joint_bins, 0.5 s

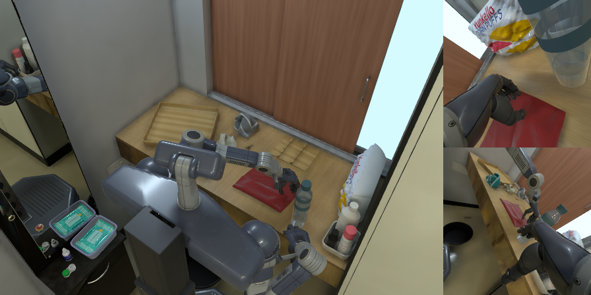R joints -52 -14 101 137 73 -111 -45, 288 -235 933, 15 14 -98, 71 67 21, 96, tips 15 -12 123, 21 106 124, 4 106 125, -13 107 122, -28 104 102. L joints 11 77 -97 69 63 -45 27, 574 -70 846, 1 0 -100, -75 66 -1, 32, tips 15 -24 124, 21 -70 125, 4 -70 125, -13 -71 122, -27 -73 110. Torso joints 550. Base. Camera -453 -498 2235, 55 43 -72, 60 -80 -1

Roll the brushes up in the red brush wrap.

130 129 127 127 127 127 127 255 128 128 128 128 128 128 128 128 128 128 128 128 128 128 128 154 126 122 182 57 91 234 130 128 136 128 128 120 128 128 120 128 128 120 128 128 121 128 129 128 128 128
